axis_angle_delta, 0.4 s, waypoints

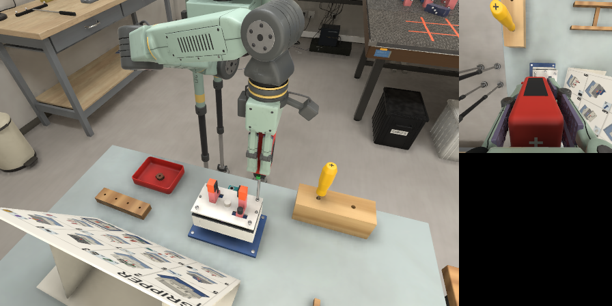R 680 240 251, 1 1 -100, 100 -3 1, 41. Base. Camera 1063 290 631, -69 -21 -70, -28 96 -2

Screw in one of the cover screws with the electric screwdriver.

position: 0.0 -1.0 1.3; rotation: 0.11 0.44 0.89 0.2; gripper: 3.2
base: 0.0 0.0 0.0
